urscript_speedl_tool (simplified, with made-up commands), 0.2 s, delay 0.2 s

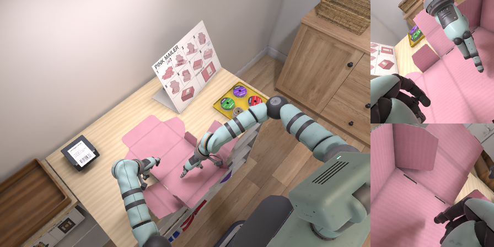R 10 1096 447, 1 100 1, -90 1 -43, 60, tips 13 -10 103, 13 88 104, 5 37 63. L -155 1029 423, 5 100 -3, -57 0 -82, 31, tips 13 -10 93, 13 -71 95, 5 -36 66. Base. Camera 1131, -1 84 54, 100 2 0

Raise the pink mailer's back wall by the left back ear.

right: speedl(in_tool([0.000, 0.000, 0.000, 0.00, 0.00, 0.00]), a=5)
right: rq_move(65)
right: set_thumb([0.000, 0.000, 0.000])
right: set_index([0.000, 0.000, 0.000])
right: set_middle([0.000, 0.000, 0.000])
left: speedl(in_tool([0.000, 0.000, 0.000, 0.00, 0.00, 0.00]), a=5)
left: rq_move(1)
left: set_thumb([0.010, 0.008, -0.001])
left: set_index([0.006, -0.008, 0.000])
left: set_middle([0.003, -0.068, -0.002])
set_base([0.000, 0.000, 0.00])
